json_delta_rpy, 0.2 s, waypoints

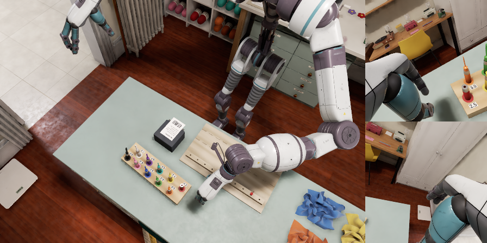R 750 -291 587, 0 0 -100, 98 -20 0, 119, tips 21 -13 152, 30 130 154, 6 130 155. L 771 302 151, 9 -11 -99, -99 -13 -7, 9, tips 22 -37 153, 23 -79 155, 9 -55 92. Base. Camera 1027 414 1242, -35 -33 -87, -70 72 1

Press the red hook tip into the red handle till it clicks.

{"right": {"position": {"x": 0.0, "y": -0.4, "z": -0.7}, "rotation": {"roll": -0.1, "pitch": 0.1, "yaw": 0.0}, "thumb": {"thumb_x": -0.1, "thumb_y": 0.1, "thumb_z": 0.0}, "middle": {"middle_x": -0.1, "middle_y": 0.0, "middle_z": 0.0}}, "left": {"position": {"x": -51.8, "y": 45.2, "z": -4.0}, "rotation": {"roll": -0.1, "pitch": 0.5, "yaw": 1.0}, "grip": 0.04, "thumb": {"thumb_x": 0.0, "thumb_y": -4.0, "thumb_z": -1.0}, "index": {"index_x": 0.0, "index_y": 4.0, "index_z": -1.0}, "middle": {"middle_x": 0.0, "middle_y": 0.0, "middle_z": -1.0}}, "base": {"forward": 0.1, "left": -0.1, "turn_left": 0.0}}
